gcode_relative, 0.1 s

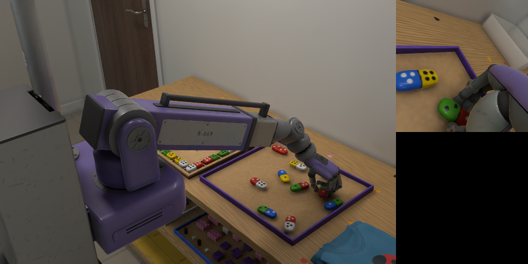R 636 -114 23, 0 0 -100, 55 -84 0, 27, tips 15 25 122, 24 67 123, 7 67 123, -9 31 78, -19 32 71. Base. Camera -310 -810 883, 50 71 -49, 80 -60 -6

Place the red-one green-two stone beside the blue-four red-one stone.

G91 G1 X0.0 Y0.0 Z0.0 A0.0 B0.0 C0.0 S11.5
